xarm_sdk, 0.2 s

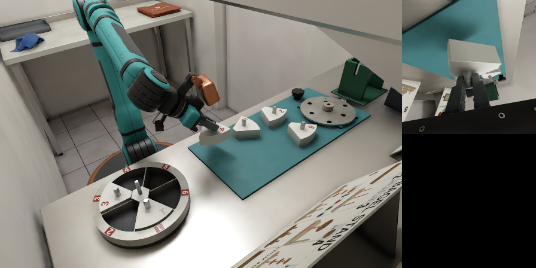R 485 87 117, 22 68 -70, -95 32 1, 13. Camera 982 -316 583, -64 46 -61, 63 77 -7
arm.set_servo_cartesian([485.1, 86.7, 116.7, 179.6, 45.9, -108.7])
arm.set_gripper_position(100)

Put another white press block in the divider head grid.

arm.set_servo_cartesian([475.5, 48.3, 141.6, 179.8, 45.9, -133.9])
arm.set_gripper_position(1)
